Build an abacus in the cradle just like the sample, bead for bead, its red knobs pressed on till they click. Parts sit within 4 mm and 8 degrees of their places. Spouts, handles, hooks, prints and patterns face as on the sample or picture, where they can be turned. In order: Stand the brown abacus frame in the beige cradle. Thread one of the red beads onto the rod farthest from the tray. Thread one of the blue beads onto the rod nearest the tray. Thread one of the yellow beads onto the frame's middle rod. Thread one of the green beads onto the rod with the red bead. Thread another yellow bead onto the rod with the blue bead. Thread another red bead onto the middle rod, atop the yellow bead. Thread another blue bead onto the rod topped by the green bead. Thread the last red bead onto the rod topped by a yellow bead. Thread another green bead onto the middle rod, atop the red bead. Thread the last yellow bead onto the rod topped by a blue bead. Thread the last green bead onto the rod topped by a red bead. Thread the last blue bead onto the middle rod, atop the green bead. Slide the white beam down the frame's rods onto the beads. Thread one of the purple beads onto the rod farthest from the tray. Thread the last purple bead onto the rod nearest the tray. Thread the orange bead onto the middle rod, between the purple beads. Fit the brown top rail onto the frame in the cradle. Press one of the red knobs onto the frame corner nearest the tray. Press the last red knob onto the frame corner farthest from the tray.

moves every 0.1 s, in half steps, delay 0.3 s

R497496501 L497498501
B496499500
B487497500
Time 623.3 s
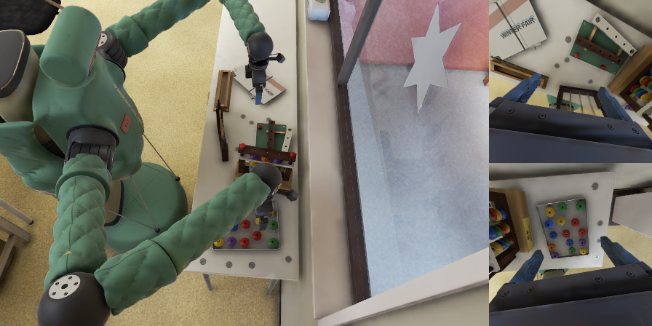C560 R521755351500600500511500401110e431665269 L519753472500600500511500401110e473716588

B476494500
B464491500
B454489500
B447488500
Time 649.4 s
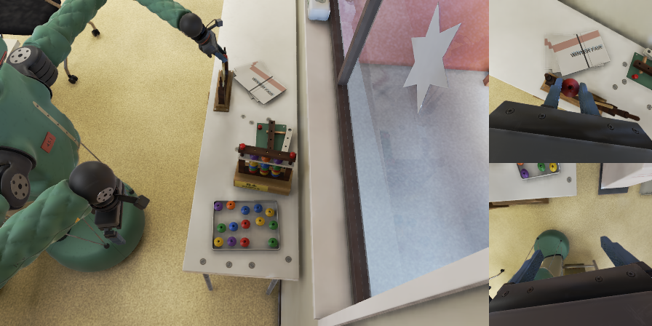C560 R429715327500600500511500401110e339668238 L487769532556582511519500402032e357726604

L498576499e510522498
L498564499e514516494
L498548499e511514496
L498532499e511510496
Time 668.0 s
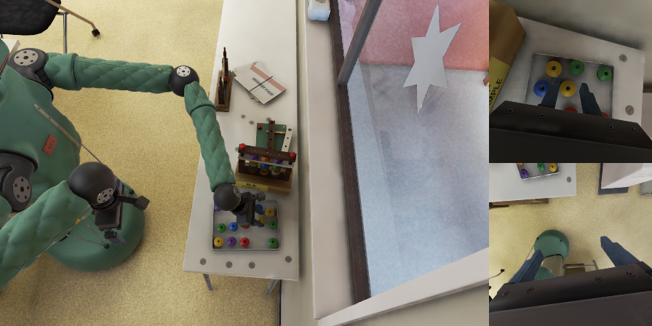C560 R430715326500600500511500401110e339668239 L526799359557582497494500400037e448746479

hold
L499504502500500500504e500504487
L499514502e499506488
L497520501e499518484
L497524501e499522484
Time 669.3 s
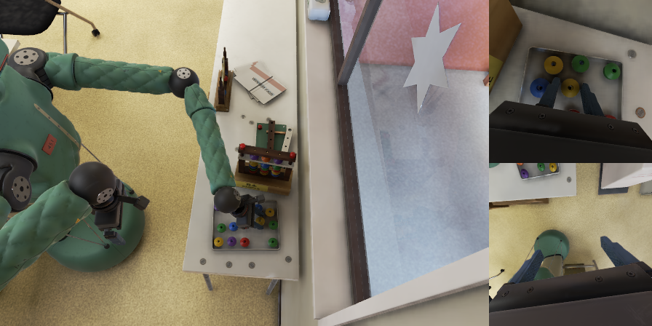C560 R430715326500600500511500401110e339668239 L526805360557582497494500400041e448749479

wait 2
L497494501
L497484501
L496470503
L488452510
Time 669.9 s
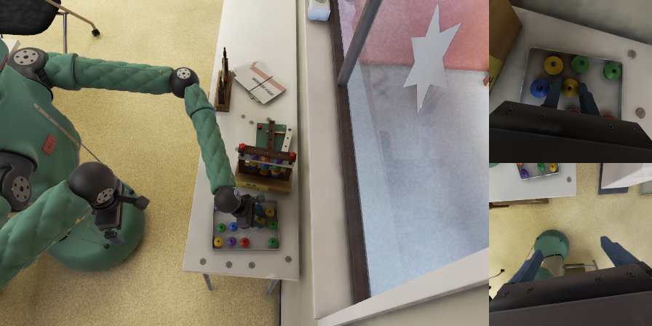C560 R430715326500600500511500401110e339668239 L526805360557582497494500400032e448749479

L474442521
L450442542e500472545
L426448559
L411456574
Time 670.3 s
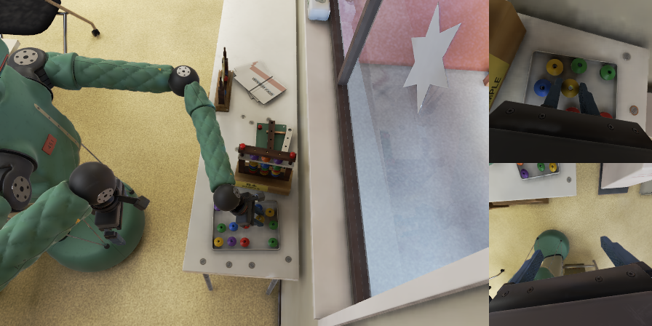C560 R430715326500600500511500401110e339668239 L525800360557582497494500400032e448746480

L408464581e487486589
L411466589e481484596
L417466595e477486596
L422464602e471486597
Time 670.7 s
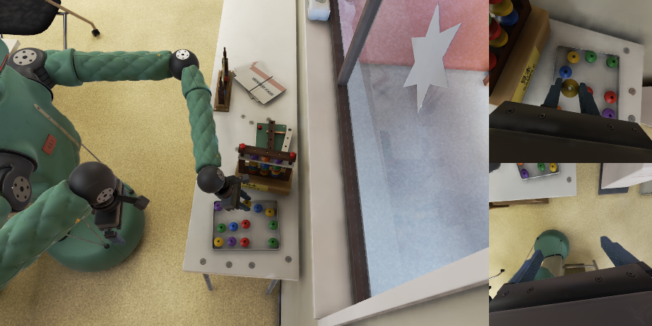C560 R429715326500600500511500401110e339668239 L513789370558582496494500400032e447740497

L426468608e466490604
L432464614e457490608
L441466614e452490606
L449468615e445488606
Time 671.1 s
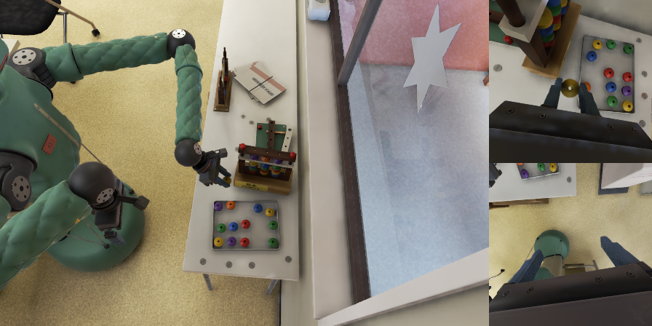C560 R429715326500600500511500401110e339668238 L493781393558582496494500400032e441736519

L453468620e436486606
L460468625e427490611
L467466624e419494609
L474466628e411488603
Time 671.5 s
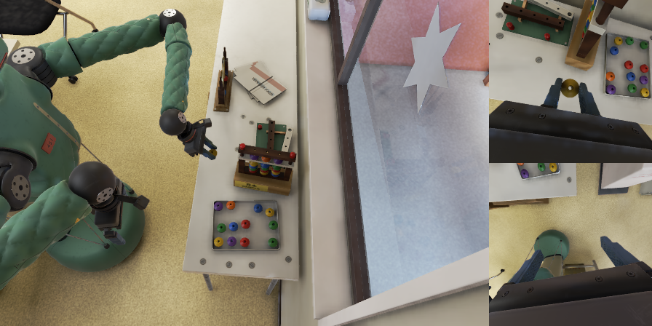C560 R429715326500600500511500401110e339668238 L479774418558582496494500400032e430732544

L480474629e404496597
L488466631e396496596
Re510488503 L495468627e397500585
L503474629e396502578
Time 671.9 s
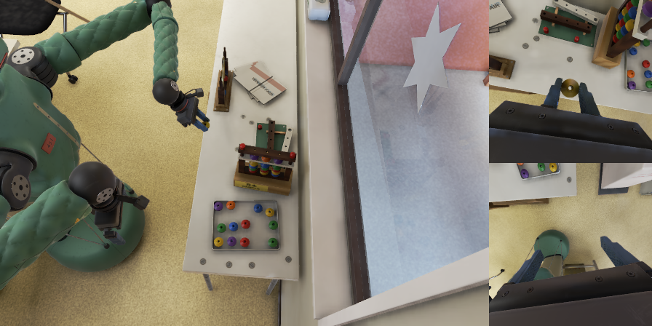C560 R429715326500600500511500401110e339669238 L472768445557582496494500400032e412729569

L511474631e396498569
L519480628
L529476626
L535478623
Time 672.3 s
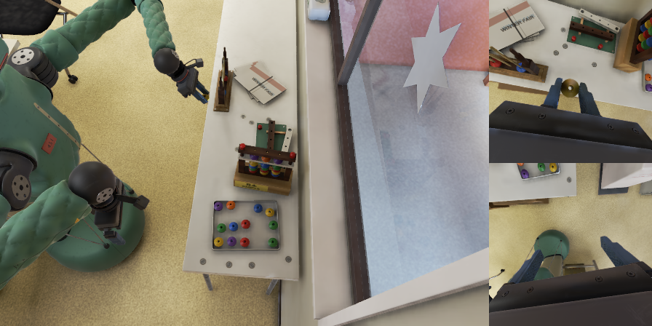C560 R430714326500600500511500401110e339669238 L471761473557582496494500400032e387728589

L538482613e445500524
L537490597
L534498580
L526514560
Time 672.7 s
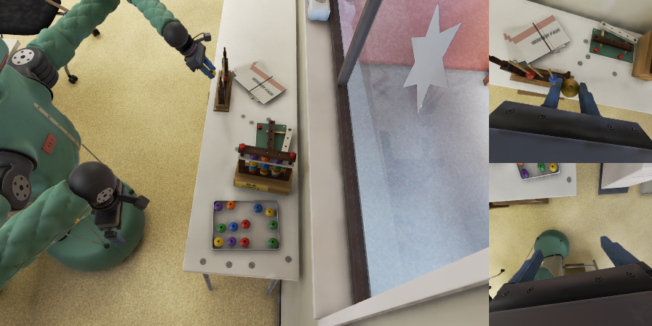C560 R429715326500600500511500401110e339669238 L476757498557582496494500400032e368730600

L515522537
L504522518
L500516504
L498508499
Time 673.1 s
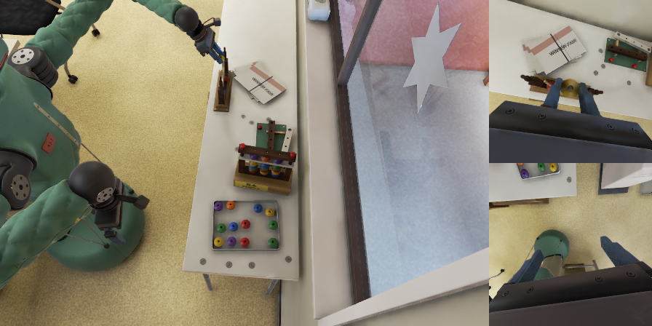C560 R430715327500600500511500401110e340669238 L485757519557582496494500400032e360731603

hold
hold
hold
hold
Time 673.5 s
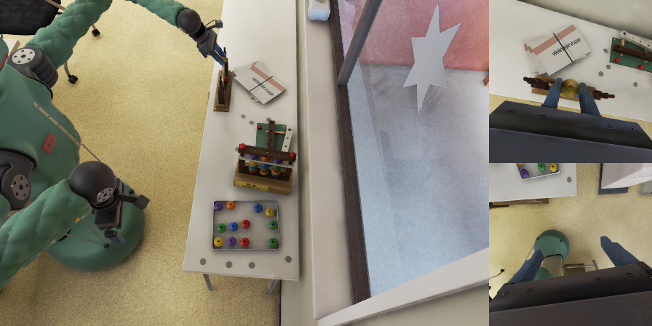C560 R430715327500600500511500401110e340669238 L486761521557582496494500400032e359732604

L498498499
L499498497
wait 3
L499502497
L499510497
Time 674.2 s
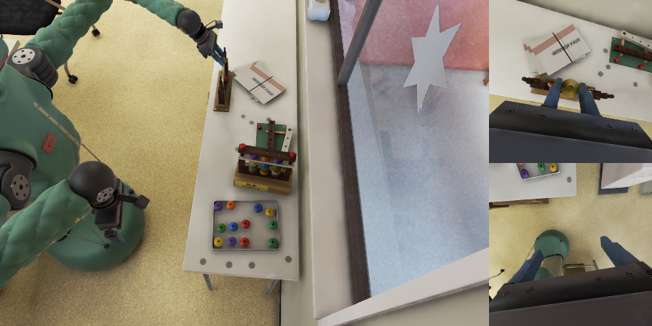C560 R430715327500600500511500401110e340669238 L486762521557582497494500400032e359732603

L499516497
L498520499
L498534499
L497550501e501512503
L497566501e500516500
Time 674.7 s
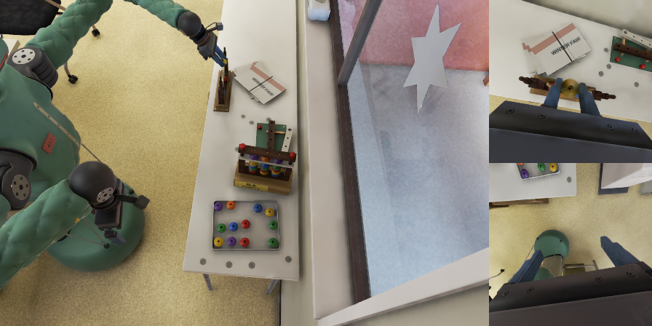C560 R430715327500600500511500401110e340669238 L486764521557582497494500400032e359733603

L498570499e503522499
L498574499e505522498
L498570499
L498558499
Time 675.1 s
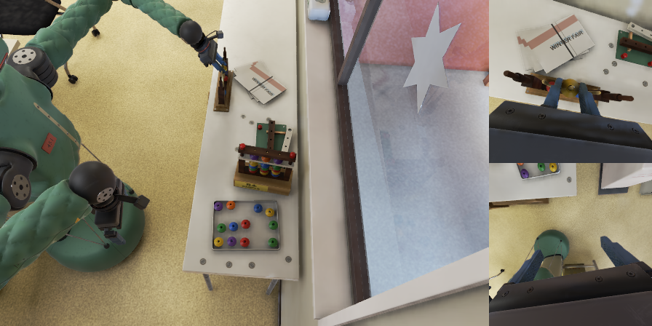C560 R430715327500600500511500401110e340669238 L486775521557582497494500400032e358736604

L496544498
L497530501
L497516501
L498504499
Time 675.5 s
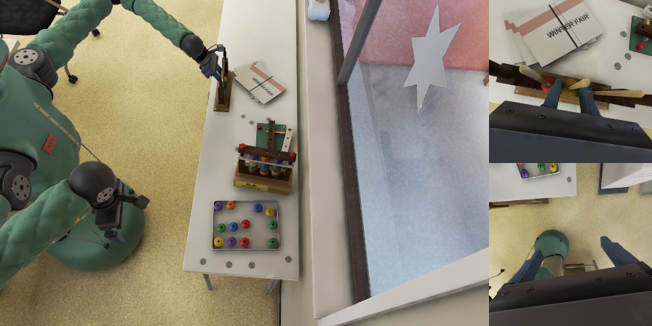C560 R430715327500600500511500401110e339669238 L486791521557582497494500400032e358740604

hold
hold
hold
L499498502500500500510
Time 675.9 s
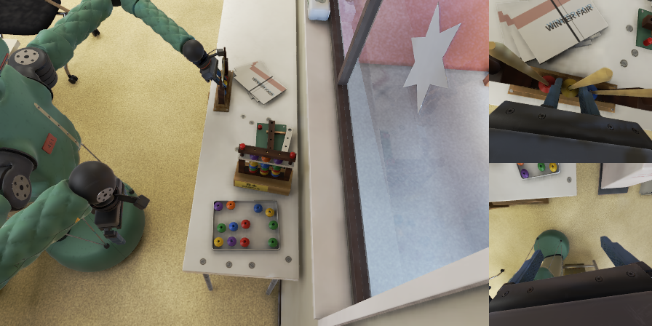C560 R429715327500600500511500401110e339669238 L486796521557582497494500400032e358742604

L499498502501500498505
hold
L498496499500500500500
hold
hold
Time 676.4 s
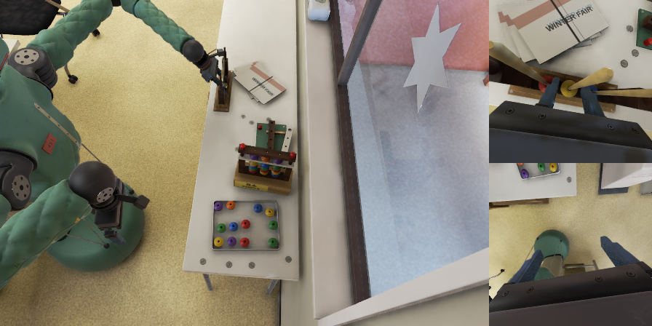C560 R430715327500600500511500401110e339669238 L486796521558582497494500400042e358742604

L498492499
L496482500
L482474500
L463472502
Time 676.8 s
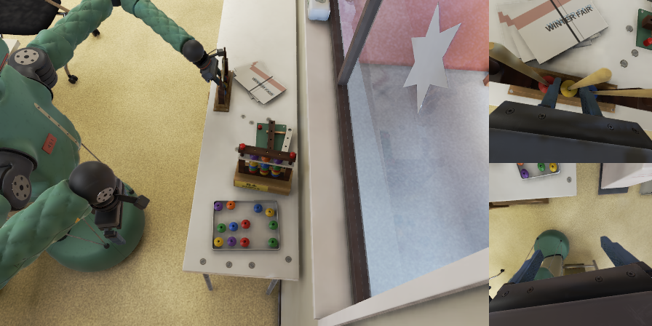C560 R430715327500600500511500401110e339669238 L486796521557582497494500400037e358742604

L451476496
L450482484
L458486459e505494498
L470490425e539500488
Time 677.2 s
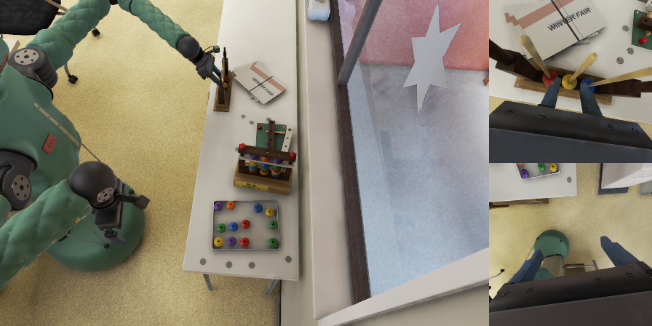C560 R430715327500600500511500401110e339669238 L481791521557582497494500400037e355741605

L480496396500498500500e576504473
L490500381500496500500
L497498376500496500500
L499502372499494502500e623512438
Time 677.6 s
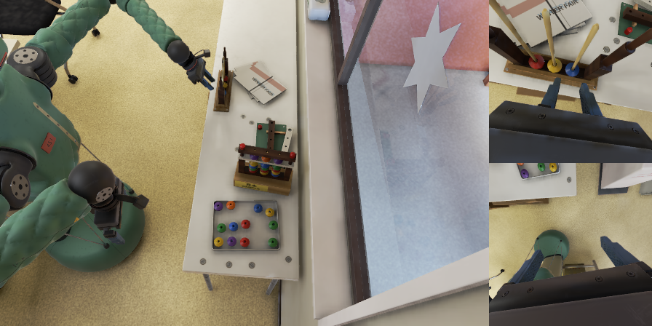C560 R429715327500600500511500401110e339669238 L473789508558582497494500400037e356740605

L500500370500494500500e625512428
L502500371500494500500e623514420
L504502372500494500500e621516411
L505500373500494500500e617514400
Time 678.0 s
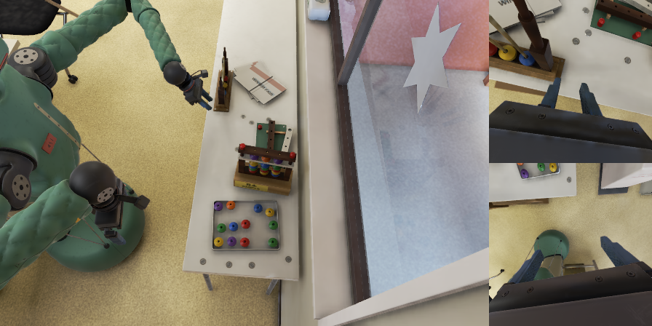C560 R430715326500600500511500401110e340669238 L472789484557582499498500400037e379742594

L508500377500492500500e609512398
L508500372498494499500e605508389
L510502373498494499500e597514378
L513498377500494500500e586514377
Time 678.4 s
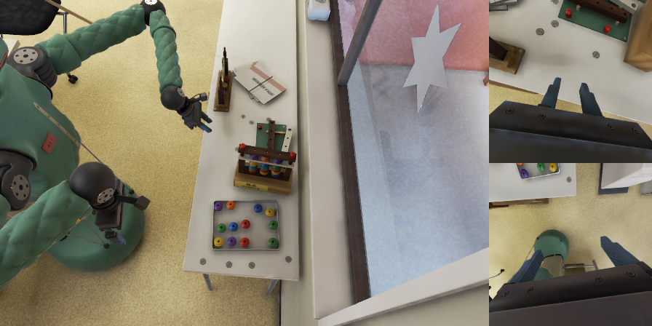C560 R430715326500600500511500401110e340669238 L474790452557582502504500400037e405745575

L513500377500494500500e578514376
L514502377498494499500e569510371
L517500377499494497500e561510369
L519498377501494498500e553512368
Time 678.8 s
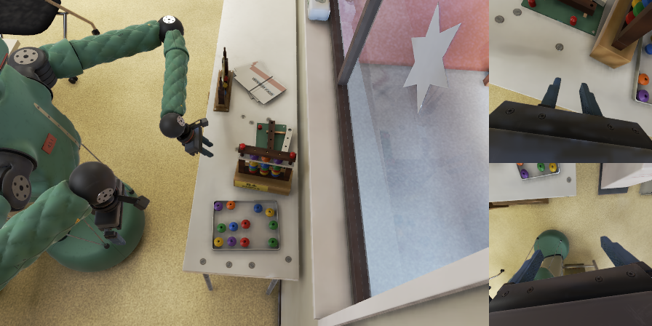C560 R430715326500600500511500401110e339668238 L477791424557582505509500400037e427747549

L521500377500494500500e545512366
L524500376498494499500e537506369
L523500382498494499500e528504373
L523500382498496499500e521506374
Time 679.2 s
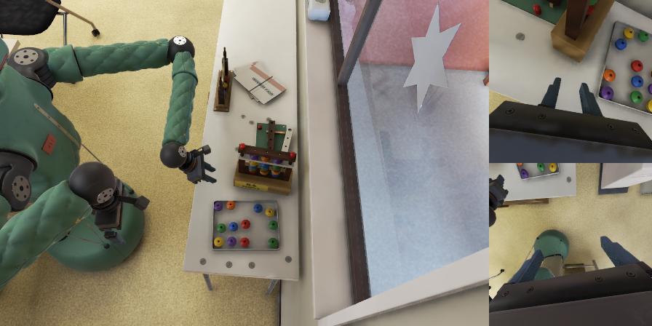C560 R430715326500600500511500401110e339668238 L481792396557582509514501401037e440748521

L522502393498498499500e513510386
L521506405e506512398
L517512426e502514416
L513516448499500497500e499514439
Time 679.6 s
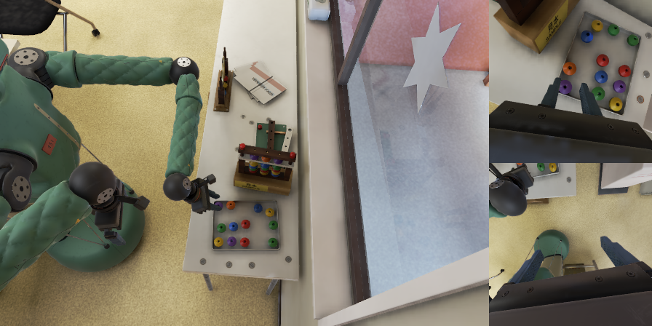C560 R430715326500600500511500401110e339668239 L487793369556582511518500402037e447749492

L507520468e498514459
L502518487
L498512499
L499504502
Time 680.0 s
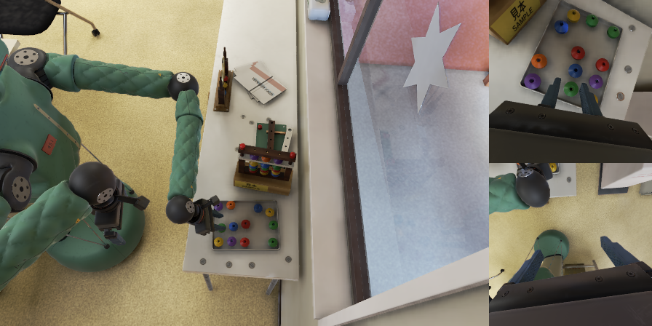C560 R430715326500600500511500401110e339668239 L490796354556582511519500402037e448750475

L499498502500500500500
hold
hold
hold
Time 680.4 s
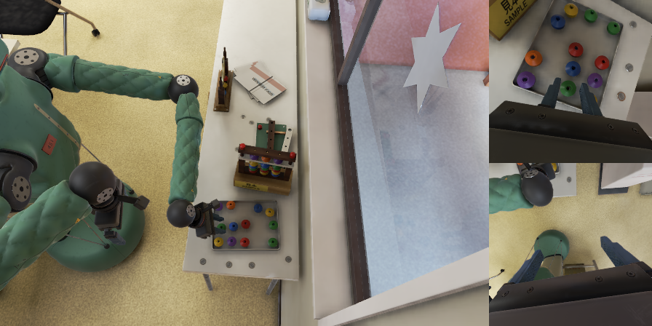C560 R430715326500600500511500401110e339668239 L491799353557582511519500402037e447752473

hold
L498496504
hold
L498496504
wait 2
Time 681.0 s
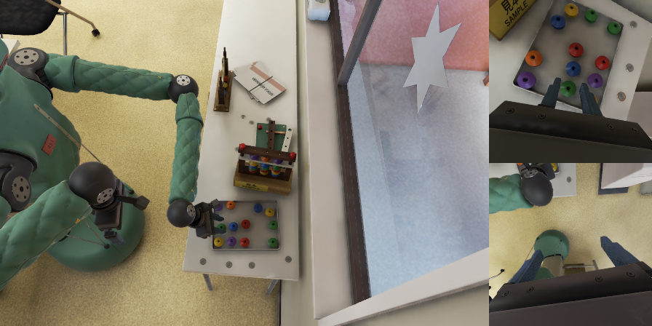C560 R430715326500600500511500401110e339668239 L491799353557582511519500402037e447752473

L497504501500500500504
L497512501
L497518501
L497520501
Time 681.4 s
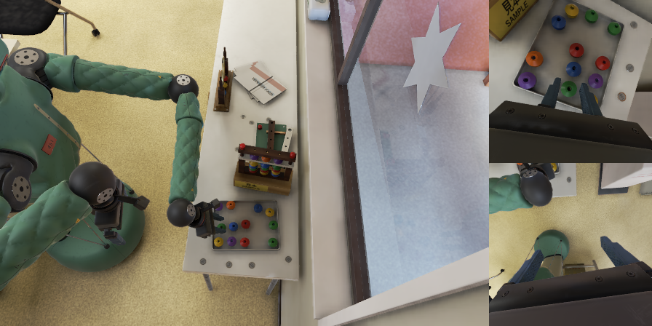C560 R430715326500600500511500401110e339668239 L491799353557582511519500402037e447752473

L497516501
L499508502
L499502502
hold
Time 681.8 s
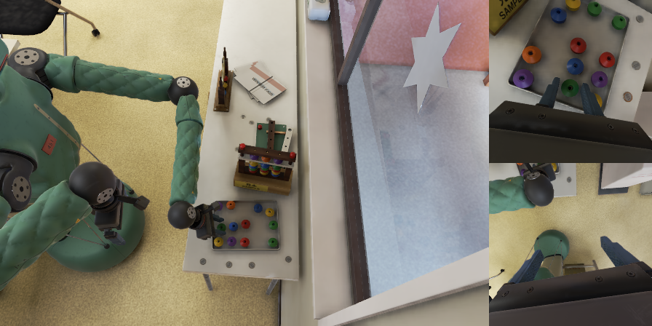C560 R430715326500600500511500401110e339668239 L490804353556582511519500402041e447755473

hold
hold
L497496501500500500460
hold
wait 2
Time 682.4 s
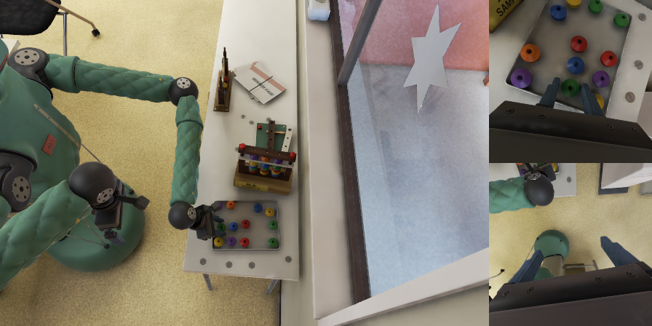C560 R430715326500600500511500401110e339668239 L491805353556582511519500402041e447756473

L499490502
L499478502
L498462508e503482499
L496448521e504476511
L496440545e503476539
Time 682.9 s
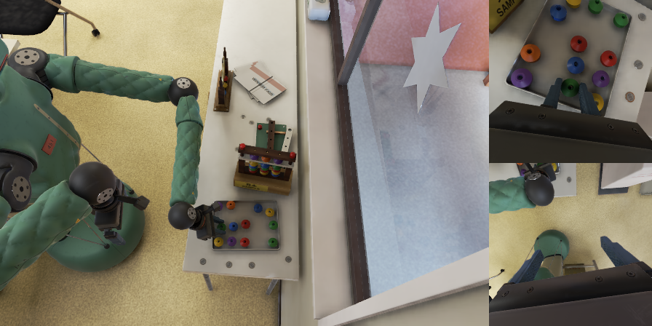C560 R430715326500600500511500401110e339668239 L491804353556582511519500402032e447755473

L497440577e501474570
L496446601e496480592
L497452617e491484603
L496458621e485484611
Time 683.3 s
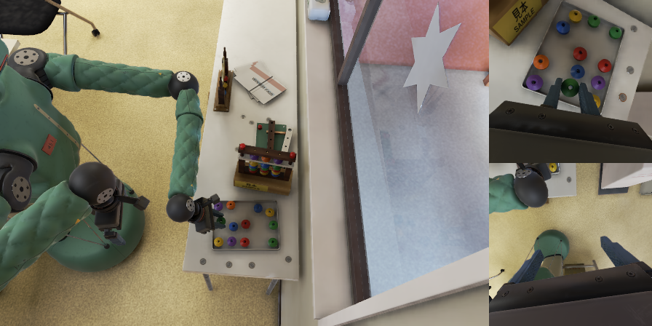C560 R430715326500600500511500401110e339668239 L490795358557582511519500402032e448750478

L496458623e479480613
L496458621e474480610
L496458625e468482609
L496458625e462484608
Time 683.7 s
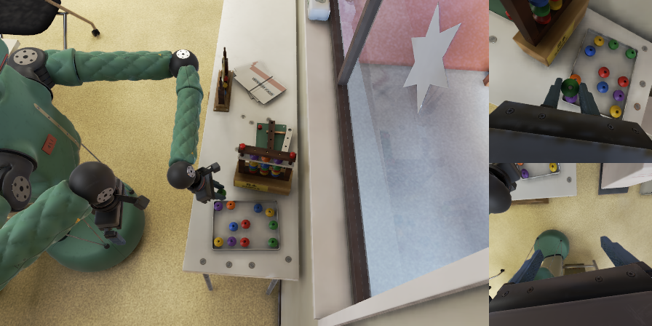C560 R430715326500600500511500401110e339668239 L490784382557582510518500402032e446745502

L496458625e456490606
L496458625e451490603
Re509496504 L496460625e444486604
Re508496506 L496462621e440484597
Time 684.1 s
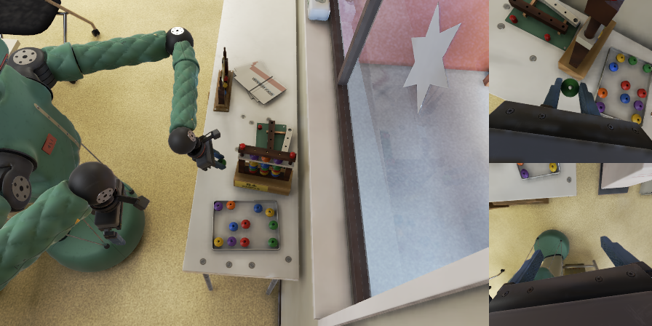C560 R430715326500600500511500401110e339668238 L489775409557582511518500402032e438740528

L496462625e435486599
L496464625e428494594
L496466625e426496590
Re509492504 L496468625e421492586
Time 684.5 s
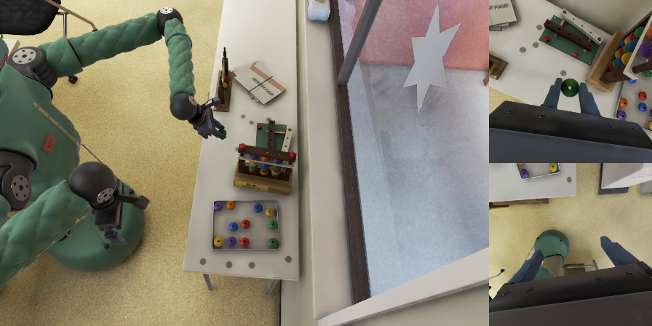C560 R430715326500600500511500401110e339668238 L489767437557582511518500402032e425736552

L496470628e418496580
L496474625e416502574
L496476625e414498569
Re512498504 L495480627e410498564
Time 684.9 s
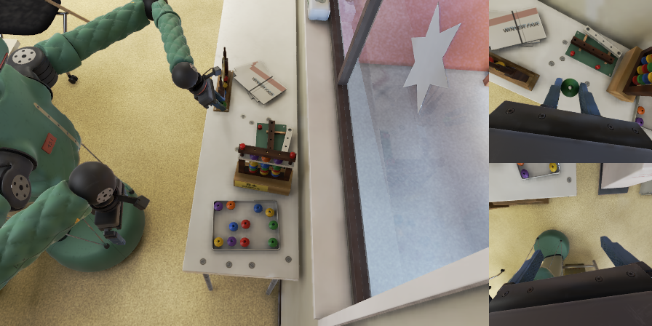C560 R430715326500600500511500401110e339668238 L488760465557582511518500402032e408733573

L496484630e411502558
L496490628e411508554
L496490625e414504547
L495498614e426508537
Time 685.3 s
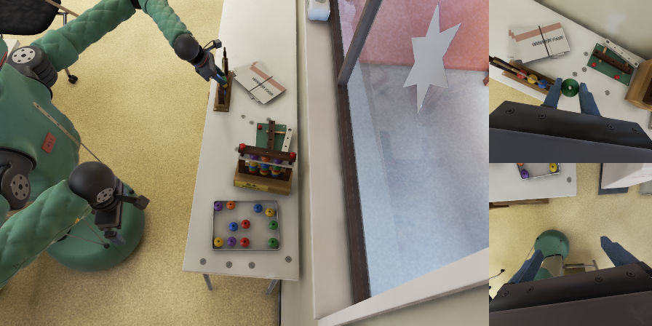C560 R430715326500600500511500401110e339668238 L487755492557582511518500402032e387732589

L495506600e437506527
L497516577
L498526553
L498528526
